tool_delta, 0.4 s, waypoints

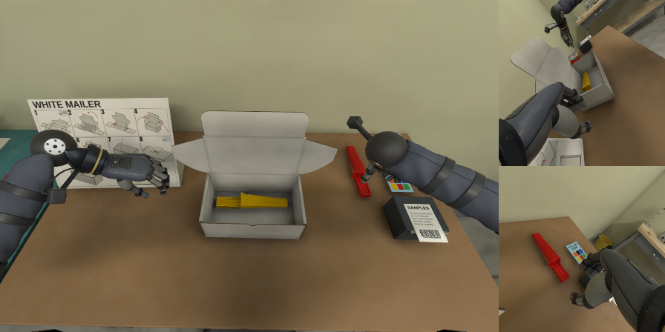R 352 526 379, -2 100 9, 90 -2 43, 51, tips 15 14 124, 21 80 125, 4 80 125, -12 80 122, -28 82 109. L -249 509 312, 16 99 2, -97 16 -16, 30, tips 15 -24 125, 21 -69 125, 4 -69 125, -13 -70 122, -28 -72 109. Base. Head 0 52. Camera 1483, 0 79 62, 100 0 0

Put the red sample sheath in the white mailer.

R607603534504504557501t500500500i500500500m500500500r500500500l500500500 L499500501500500500500t500500500m500500500r500501500l500500500 B500500500 E501499
